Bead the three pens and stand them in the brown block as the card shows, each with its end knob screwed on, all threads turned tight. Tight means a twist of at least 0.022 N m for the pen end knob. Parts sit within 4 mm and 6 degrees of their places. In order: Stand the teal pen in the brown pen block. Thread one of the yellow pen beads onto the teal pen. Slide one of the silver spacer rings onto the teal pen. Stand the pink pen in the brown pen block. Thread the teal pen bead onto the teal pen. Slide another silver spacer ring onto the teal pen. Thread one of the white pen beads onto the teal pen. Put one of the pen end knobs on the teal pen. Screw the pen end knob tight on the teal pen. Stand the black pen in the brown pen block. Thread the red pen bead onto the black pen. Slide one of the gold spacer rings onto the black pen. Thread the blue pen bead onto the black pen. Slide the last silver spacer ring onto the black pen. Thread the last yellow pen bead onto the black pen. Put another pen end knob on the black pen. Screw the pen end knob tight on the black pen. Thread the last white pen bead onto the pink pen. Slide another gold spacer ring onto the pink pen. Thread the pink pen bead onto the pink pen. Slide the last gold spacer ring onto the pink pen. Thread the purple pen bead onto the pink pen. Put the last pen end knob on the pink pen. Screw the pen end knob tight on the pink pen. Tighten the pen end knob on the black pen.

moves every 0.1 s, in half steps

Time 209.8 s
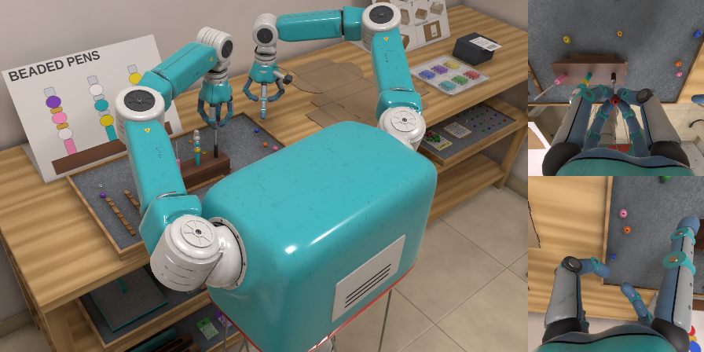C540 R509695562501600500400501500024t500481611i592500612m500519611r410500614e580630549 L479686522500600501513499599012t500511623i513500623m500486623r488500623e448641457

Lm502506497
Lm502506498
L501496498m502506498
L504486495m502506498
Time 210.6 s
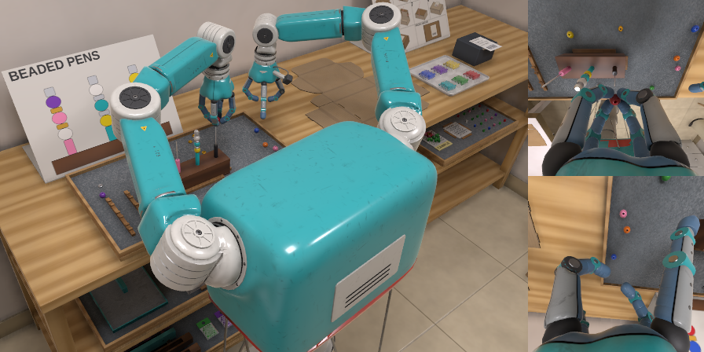C540 R509695562501600500400501500024t500481611i592500612m500519611r410500614e580630549 L480682519500600501513499599012t500511623i513500623m500486623r488500623e446639456

Lm502506497
Lm502506498
Lm502506498
Lm502506498
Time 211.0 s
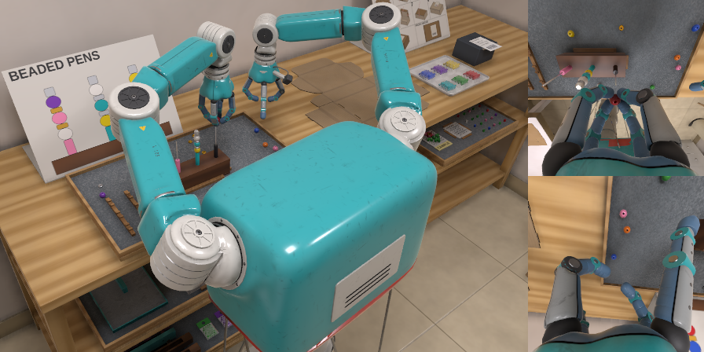C540 R509695563501600500400501500024t500481611i592500612m500519611r410500614e580630549 L480681519500600501513499599012t500511623i513500623m500486624r488500623e446639455

Lm502506497
Lm502506497
Lm502506497
Lm502506497
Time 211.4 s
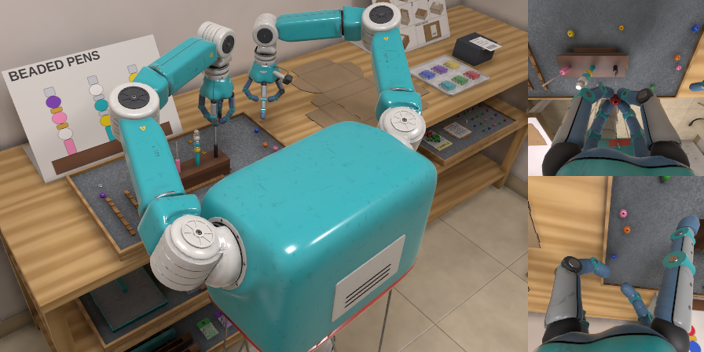C540 R509695563501600500400501500024t500481611i592500612m500519611r410500614e580630549 L480681519500600501513499599012t500511623i513500623m500487623r488500623e446639455

L502502501m502506497
L499504504498500499500m502506497
L496506505m502506497
L496506505m502506497
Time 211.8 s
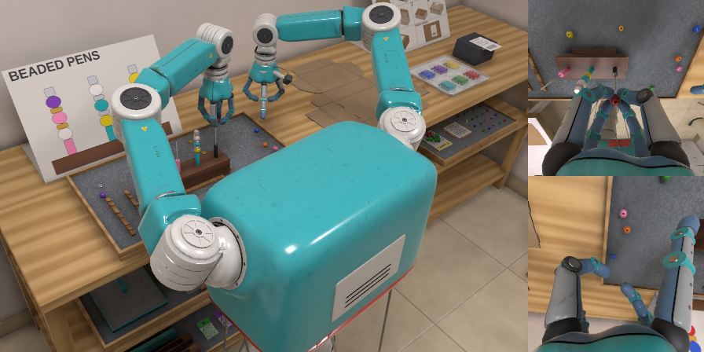C540 R509695563501600500400501500024t500481611i592500612m500519611r410500614e580630549 L479683520500600500513500599012t500511623i513500623m500487623r488500623e447640456

L496506505m502506497
L499504504m501506497
L499506502m501506498
L500508500m501506498
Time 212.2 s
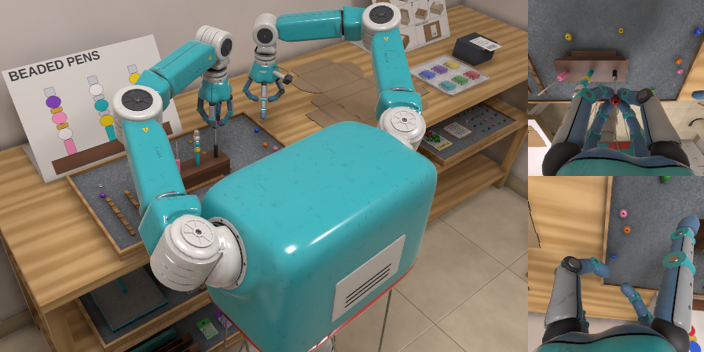C540 R509695563501600500400501500024t500481611i592500612m500519611r410500614e580630549 L478685521500600500513500599012t500511623i513500623m500486623r488500623e447641456

L501508498m501506498
L501506498m501507497
L501508498m501507497
L501508498m501507497
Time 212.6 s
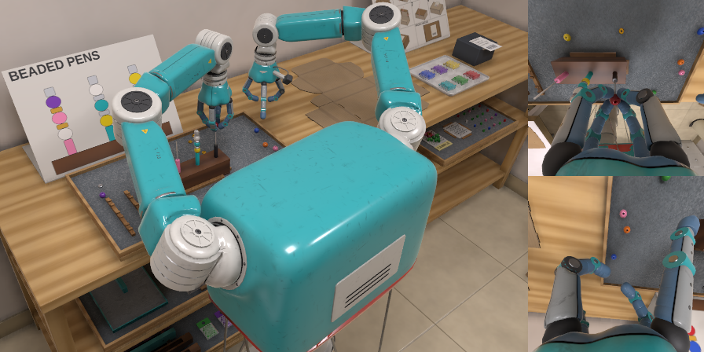C540 R509695563501600500400501500024t500481611i592500612m500519611r410500614e580630549 L478687521500600500513500599012t500511623i513500623m500486624r488500623e446642456

L501508498m501507497
L501508498m501507497
L501508498m501507497
L501508498m501507497
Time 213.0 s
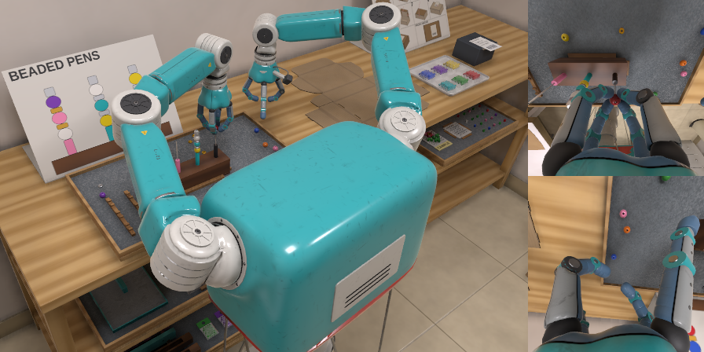C540 R509695563501600500400501500024t500481611i592500612m500519611r410500614e580630549 L478690521500600500513500599012t500511623i513500623m500487624r488500623e446643456

L501508498m501507497
L501508498m501507497
L501508498m501507497
L501508498m501507497
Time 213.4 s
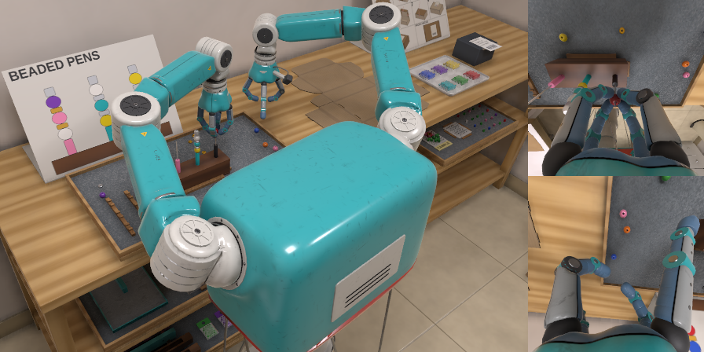C540 R509695563501600500400501500024t500481611i592500612m500519611r410500614e580630549 L478692521500600500513500599012t500511623i513500623m500486624r488500623e446644456

L501508498t500497499m501507497
L501508498m501507497
L501508498m501507497
L501508498m501507496
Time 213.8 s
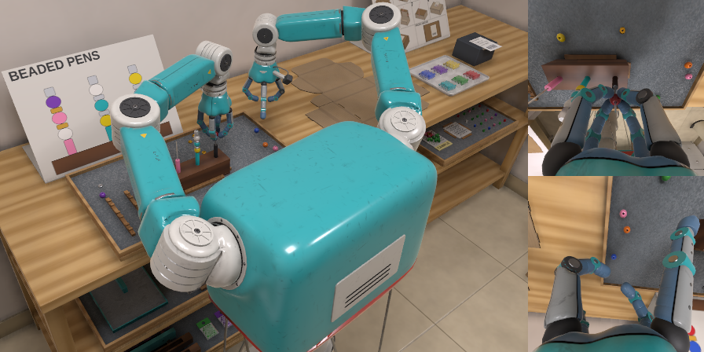C540 R509695563501600500400501500024t500481611i592500612m500519611r410500614e580630549 L478694521500600500513500599012t500512624i513500623m500487623r488500623e445646456

L501508498t500496498m501507496
L501508498
L501508498i495500498m501507497
L500510497
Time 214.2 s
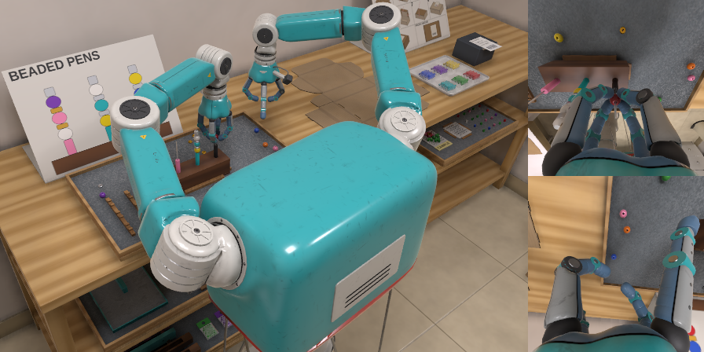C540 R509695563501600500400501500024t500481611i592500612m500519611r410500614e580630549 L478697521500600500513500599012t500512623i513500623m500487623r488500623e445647457

L500510497
L500508500
L500508500
L501508498
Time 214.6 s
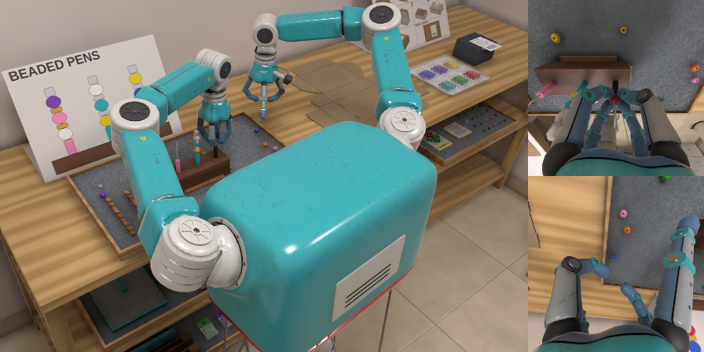C540 R509695563501600500400501500024t500481611i592500612m500519611r410500614e580630549 L478699521500600500513500599012t500512623i513500623m500487623r488500623e445648457

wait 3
Lt500498499i497500499m501504498r503500499
L501496498t500499500i499500500m500501500r501500500
L501494498t500501500i501500500m500499500r499500500
L501492498t500503500i503500500m500497500r497500500
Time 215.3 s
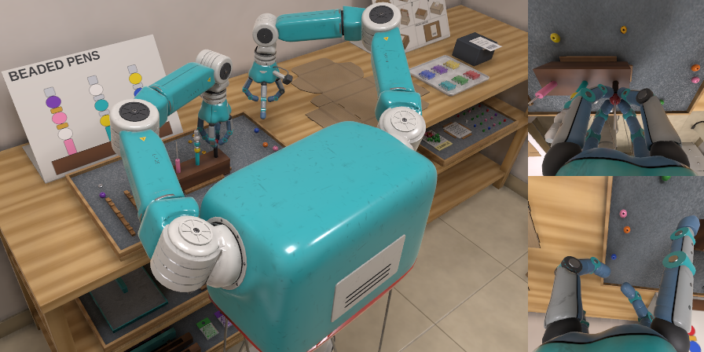C540 R509695563501600500400501500024t500481611i592500612m500519611r410500614e580630549 L478699521500600500513500599014t500513624i514500624m500485624r487500624e445648457

L500488500t500504499i504500499m500496499r496500499
L500482500t500506500i506500500m500495500r495500500
L501460498t500505500i503500500m500497500
L500434497t500503500r497500500
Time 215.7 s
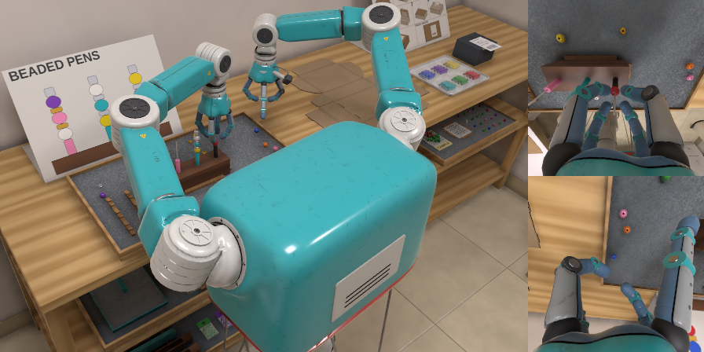C540 R509695563501600500400501500024t500481611i592500612m500519611r410500614e580630549 L478693521500600500513500599024t500518624i519500623m500481623r482500623e445646456

L491420496
L478422493
L452452484
L437484477
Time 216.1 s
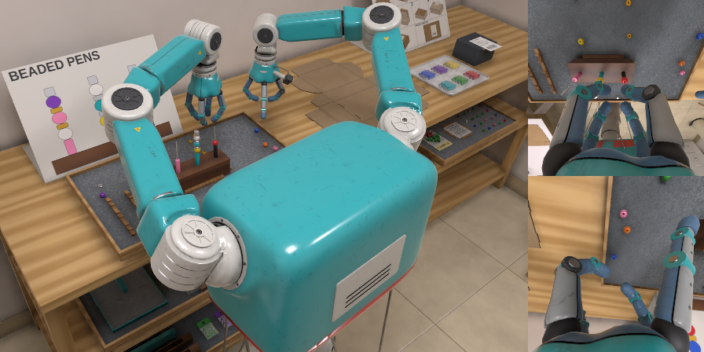C540 R509695563501600500400501500024t500481611i592500612m500519611r410500614e580630549 L470681519500600500513500599024t500519623i519500623m500481623r481500623e443639454

L446502479
L467506487
L486508495
L495506496
